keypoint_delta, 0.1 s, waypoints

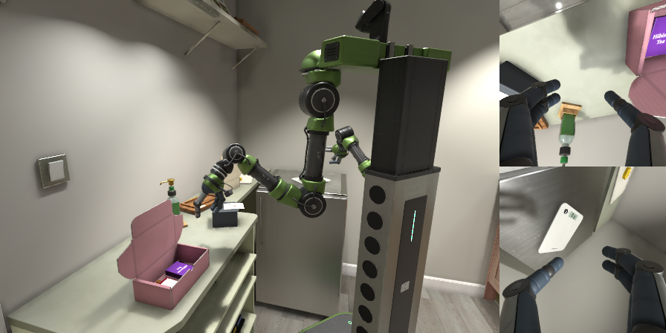R 459 331 1642, -40 49 77, -73 -68 6, 57, tips 0 -37 145, 12 36 146, -12 37 146. L -161 397 979, -26 96 13, -62 -6 -78, 65, tips 0 42 145, 12 -41 146, -12 -41 147. Base. Camera 540, 0 23 97, 100 0 0

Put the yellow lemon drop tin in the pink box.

R500500500502503499495496499t500500500i500500500m500500500 L519493575495498520512503489t500500500i500500500m500500499 B500500500
